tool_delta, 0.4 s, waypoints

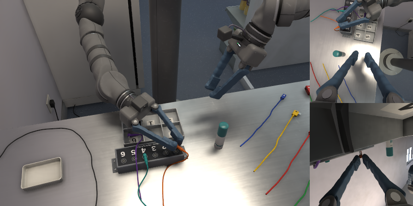R 41 559 394, 72 16 -68, 69 -1 73, 7. L 151 495 521, -46 88 -13, -19 4 98, 20. Camera 632, -2 72 69, 100 2 0

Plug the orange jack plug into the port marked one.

R507499501500500500493
